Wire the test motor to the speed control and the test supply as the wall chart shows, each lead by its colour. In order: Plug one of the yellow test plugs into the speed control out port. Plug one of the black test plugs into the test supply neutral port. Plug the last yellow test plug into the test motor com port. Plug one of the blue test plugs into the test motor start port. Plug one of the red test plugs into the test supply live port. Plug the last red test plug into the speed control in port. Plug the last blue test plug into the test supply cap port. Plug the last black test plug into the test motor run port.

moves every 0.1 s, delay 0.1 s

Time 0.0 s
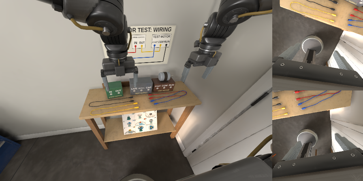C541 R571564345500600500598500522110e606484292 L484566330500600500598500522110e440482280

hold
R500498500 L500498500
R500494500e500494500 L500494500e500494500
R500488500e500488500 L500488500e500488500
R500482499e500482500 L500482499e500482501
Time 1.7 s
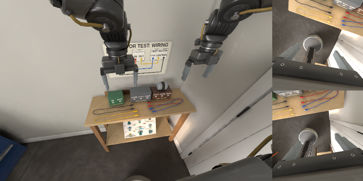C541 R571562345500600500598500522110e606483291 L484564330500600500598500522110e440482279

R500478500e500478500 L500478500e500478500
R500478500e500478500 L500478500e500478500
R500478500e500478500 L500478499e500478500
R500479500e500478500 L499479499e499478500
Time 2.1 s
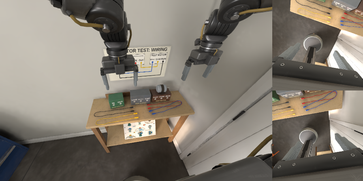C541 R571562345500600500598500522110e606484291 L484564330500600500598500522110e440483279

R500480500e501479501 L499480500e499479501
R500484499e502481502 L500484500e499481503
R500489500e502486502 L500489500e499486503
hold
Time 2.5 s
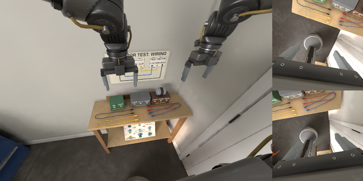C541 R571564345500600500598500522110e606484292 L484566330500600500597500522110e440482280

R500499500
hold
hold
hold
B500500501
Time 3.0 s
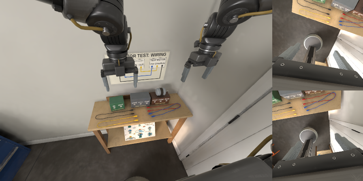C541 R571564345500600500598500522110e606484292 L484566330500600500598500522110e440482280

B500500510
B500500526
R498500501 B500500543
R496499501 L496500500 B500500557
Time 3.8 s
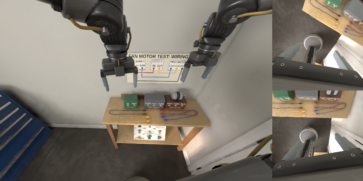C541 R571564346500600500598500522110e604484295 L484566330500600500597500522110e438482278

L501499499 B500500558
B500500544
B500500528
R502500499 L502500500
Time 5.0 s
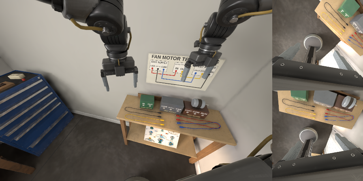C541 R571564346500600500598500522110e607484292 L484566330500600500598500522110e440482280

hold
hold
R500502502501499501500
R502505504502497502500
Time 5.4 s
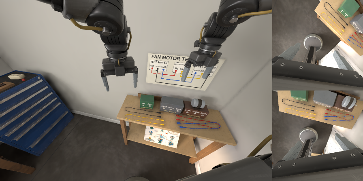C541 R571564346500600500598500522110e606484292 L484566330500600500598500522110e439482280

R505508506504494502500
R507511509505492503500
R508514511507491505500
R509518513509489506500
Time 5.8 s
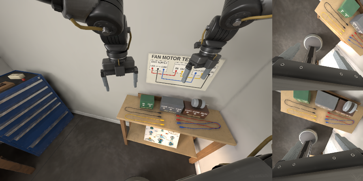C541 R573568349496600506595503531110e613488292 L484566330500600500598500522110e440482280

R508520515511488506500
R507522516512487507500
R506523517514487507500
R504524518517487508500
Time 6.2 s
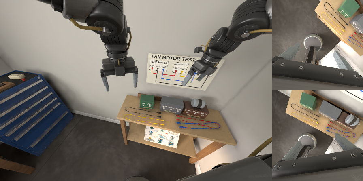C541 R576575354486597517589505545110e622496291 L484566330500600500598500522110e440482280

R502524519519487508500
R501523518521488508500e538551491
R500522518523490507500e537556489
R498520516524492507500
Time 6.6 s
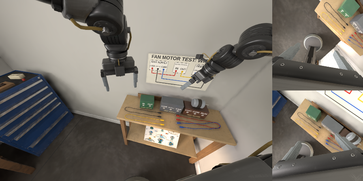C541 R577586363469586540578499563110e640519287 L484566330500600500598500522110e440482280

R498517515525495506500
R498515513525498505500
R500512511525502505500
R502511508524505504500
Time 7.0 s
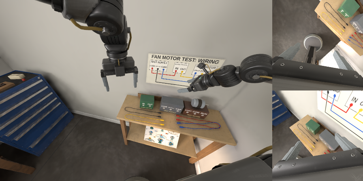C541 R577593368460568561574484565110e649537283 L484566330500600500598500522110e439482280

R505510504522509503500
R508510500519512502500
R512511497516516502500e497573475
R517513494511519503500e491571475
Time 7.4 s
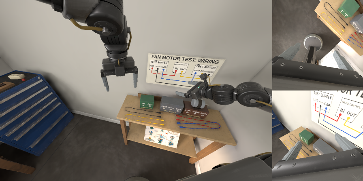C541 R579598370468542585583469547110e653573271 L484566330500600500598500522110e439482280

R523518492505523506500e486569475
R528525491500526509500e481563475
R531532489497527512500e476561476
R530536487495527514500e473557478
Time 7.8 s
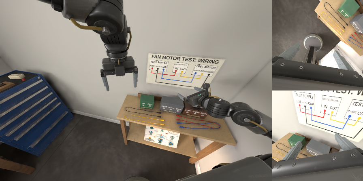C541 R589607367495535594596475515110e646600261 L484566330500600500597500522110e440483280

R525539485493527514500e470552482
R518540484492525513500e467547486
R511542483490522512500e466543488
R505542483489520512500e466539492
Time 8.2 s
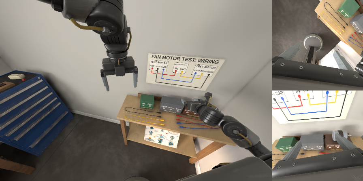C541 R599622360520546587598494481110e633619254 L484565330500600500598500522110e440482280

R499538484489517511500e466533495
R494536484489514510500e469529497
R492530486491511508500e473523498
R490528486491509507500e477519498
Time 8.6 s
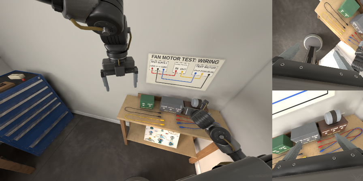C541 R599636355529560574592503461110e623629252 L484566330500600500598500522110e440482280

R490521489493507506500e480514499
R491516491494505505500e484511499
R494510494496503503500e490507500
R497505497e495504500
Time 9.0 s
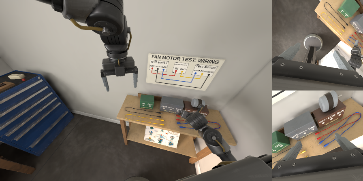C541 R595646349531571564587507451110e614635252 L484566330500600500598500522110e440482280

R499502499499500501500e498502500
Re499501500
hold
hold
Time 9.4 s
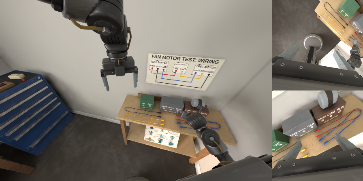C541 R594647349530572563587507451110e613636252 L484565330500600500598500522110e440482280

R491512505496512502460
R482524509493524505460
R480529514492530506460
R477530514492530508460
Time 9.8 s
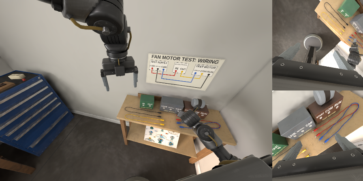C541 R591652351537576554578507437108e614634263 L484565330500600500598500522110e440482280

R476530514493529509460
R475529512495529509460
R474529512496529510460
R473528513496529510500
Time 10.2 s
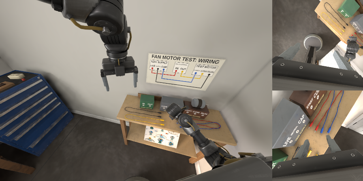C541 R582664356545585528544507410050e600638279 L484565330500600500598500522110e440482279

R471529515496529511500
R469528517497528512500
R466527518496526514500
R467523518496523514500
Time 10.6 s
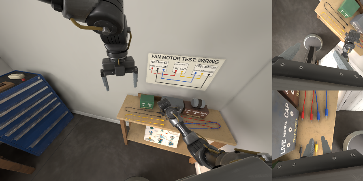C541 R570676362538592506503505400024e582639290 L484565330500600500598500522110e440482279

R478514511497514509500
R491505505
R500501500501500501500
hold
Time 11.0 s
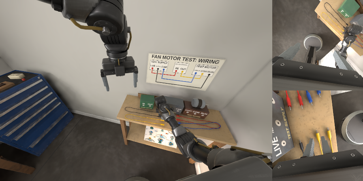C541 R561683367526596494480499402024e570637297 L484565330500600500598500522110e440482279

hold
R500514499
R500527498
R500527498
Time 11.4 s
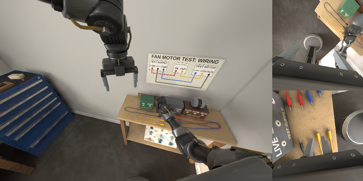C541 R561685367525597495481500402024e570638296 L484565330500600500598500522110e440482280

R500517499
R500508499
hold
hold
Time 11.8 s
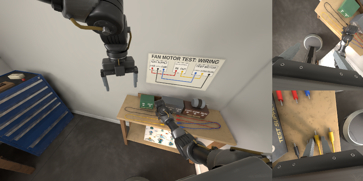C541 R561693367526597495481500402025e569638295 L484565330500600500598500522110e440482280

R500501500500501500476
hold
hold
hold
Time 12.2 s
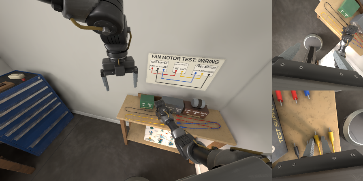C541 R561693367526597495480500402017e569638295 L484565330500600500598500522110e440482280

hold
hold
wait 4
R493485505500490500500
R487471510500480499500
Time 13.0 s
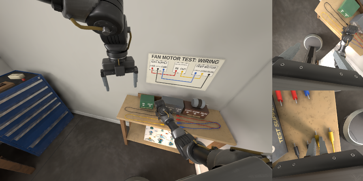C541 R561693367526597495481500402012e569638295 L484565330500600500598500522110e440482280

R482470515500472499500
R481481514499469500500
R480490514500467500500
R481494513500467500500
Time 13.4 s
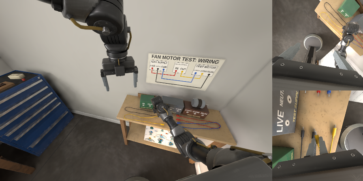C541 R553682372526596505521500402012e568637298 L484565330500600500598500522110e440482280

R481497513500467500500
R481497514500467501500
R481497513500467500500
R481496513500467500500
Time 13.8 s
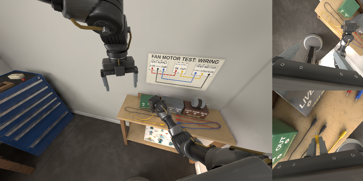C541 R545681379520596518568499426012e564637298 L484565330500600500598500522110e440482280

R480497513500467500500
R481498514500467501500
R481501515500467501500e493492511
R482504517500469500500e495489515
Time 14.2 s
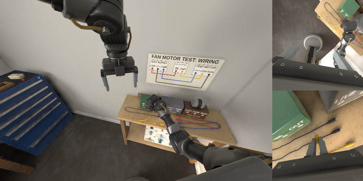C541 R537680384510596525594500466012e561635301 L484565330500600500598500522110e440482280

R487504517500478500500
R494504515500489501500
R498501509
hold
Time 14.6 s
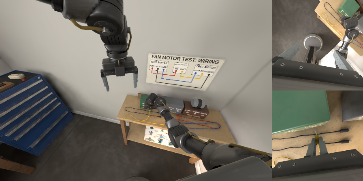C541 R533682390504596526599500486012e560632306 L484566330500600500598500522110e440482279

hold
hold
R502500503
R503500506
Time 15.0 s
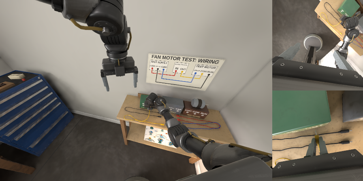C541 R533682390504596526599500486012e560631306 L484566330500600500598500522110e440482280

R503500507
R502500506
R501500507
R501499509
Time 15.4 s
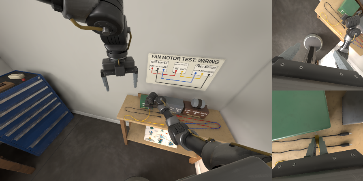C541 R534682393504596526599500486012e560630308 L484566330500600500598500522110e440482280

R502499511
R503499513
hold
hold
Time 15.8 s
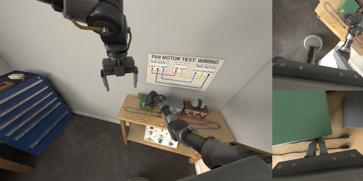C541 R535682397504597525599500486012e560626313 L484566330500600500598500522110e440482280

R501500502
R500500500
R500500498
R500500497
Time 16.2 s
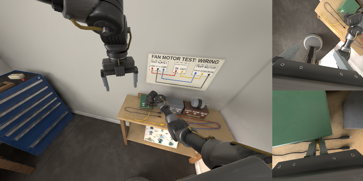C541 R534682396504596526599500486012e560627311 L484566330500600500598500522110e440482279

hold
hold
R499500497499500499521
hold
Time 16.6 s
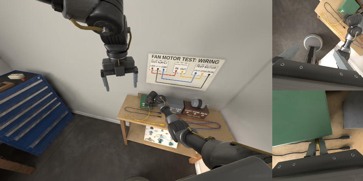C541 R534682396504596527599500486012e561627311 L484566330500600500598500522110e440482279

R499500497499500500500
hold
hold
R500500500
R500498498500502500500
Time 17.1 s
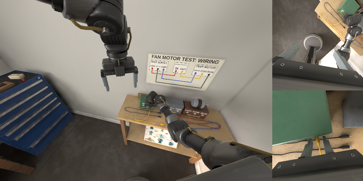C541 R534682396504597526599500486033e560627311 L484566330500600500598500522110e440482280

R499489491500509500500
R497481484500517500500
R496484484500525500500
R498493487500530500496
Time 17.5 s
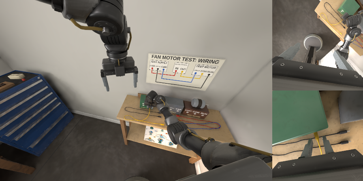C541 R534678392507597525597500474033e559630308 L484566330500600500598500522110e440482279

R500499491500532500500
R501502493500531500500
R501503493500531500500
R501503493500532499500
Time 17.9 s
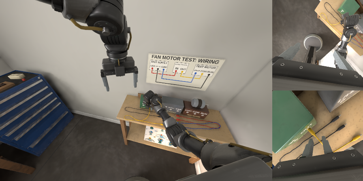C541 R534677388516597520577500436029e557630307 L484566330500600500598500522110e440482280

R501503493500531499500
R501503492500531500500
R505503491500531500500
R512503490500531500500
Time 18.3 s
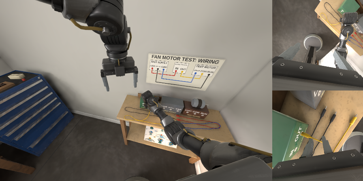C541 R534678385524596511541500409029e555629309 L484566330500600500598500522110e440482280

R527504487500530500500
R541506484500529500500
R548509484500526500500
R545512485500521500500
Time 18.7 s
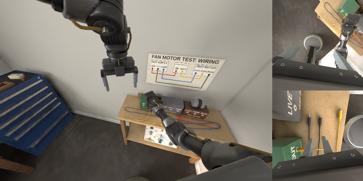C541 R544680380526597500499500400029e559630308 L484566330500600500598500522110e440482280

R529509491500512500500
hold
hold
R499499500
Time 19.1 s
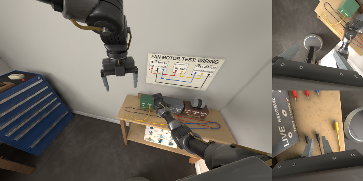C541 R556683376525597495479500402029e565632305 L484566330500600500598500522110e439482280

R500502500
R500513500500501500500
R500525499500502500500
R499525499
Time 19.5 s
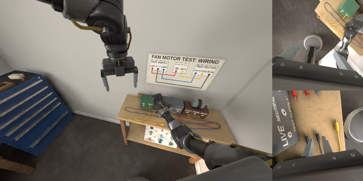C541 R556687376525597494479500402029e563632305 L484566330500600500598500522110e440482280

R499518500
R499508500500500500500
hold
hold
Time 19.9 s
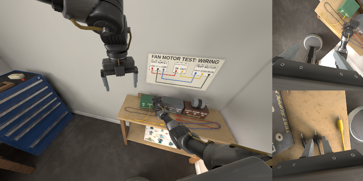C541 R556693376526596494478500403028e562632305 L484566330500600500598500522110e440482280

R500500500500500500472
hold
hold
hold
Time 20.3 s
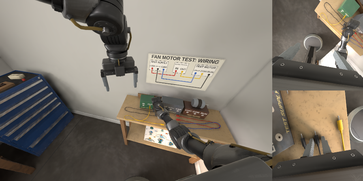C541 R556693376525597494478500403017e562632305 L484566330500600500598500522110e440482280

hold
hold
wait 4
R505483500500493500500
R511467500500485500500
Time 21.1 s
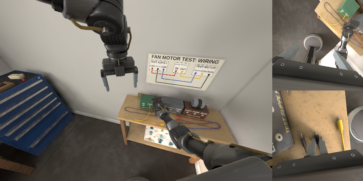C541 R556693376526596494478500403012e562632305 L484566330500600500598500522110e440482280

R517465499500477500500
R519475499500472499500
R519487499499469499500
R518494500499467500500
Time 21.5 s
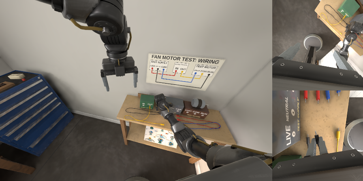C541 R561681376526596502507500400012e570635301 L484566330500600500598500522110e440482280

R517499500500467500500
R517499499500468500500
R517499498500468500500
R517500498500468500500
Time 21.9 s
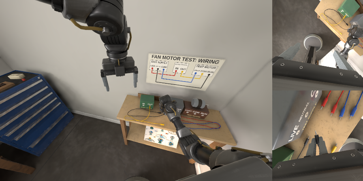C541 R570680376522596514555500417012e575639292 L484566330500600500598500522110e440482280

R517502499500468500500
R517503501500468499500
R518504503500468499500
R519505505500470500500e495500503
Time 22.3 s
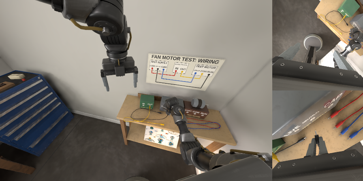C541 R576680376515596522584500445012e574642288 L484566330500600500598500522110e440482280

R515504508500479500500
R509501510500490500500
R504500507500497500500
hold
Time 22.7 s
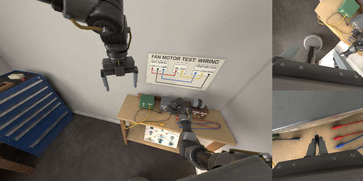C541 R582682379507596525596499474012e573640291 L484566330500600500598500522110e440482280

hold
hold
hold
hold
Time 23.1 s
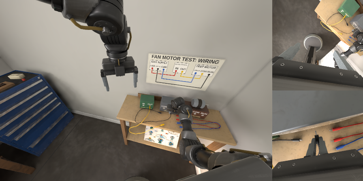C541 R582682379507596526596500474012e573640291 L484565330500600500598500522110e440482280

hold
hold
hold
hold
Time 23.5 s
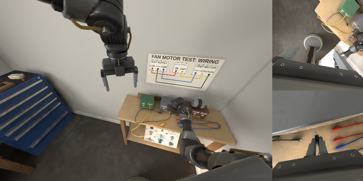C541 R582682379507596525596500474012e573640291 L484566330500600500598500522110e440482280

hold
hold
hold
hold
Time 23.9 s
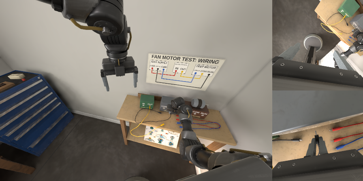C541 R582682379507596525596500474012e573640291 L484566330500600500598500522110e440482280

hold
hold
hold
hold
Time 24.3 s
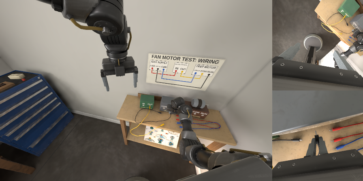C541 R582682379507596525596500474012e573640291 L484566330500600500598500522110e440482280

hold
hold
R501500504500499500500
R502501508
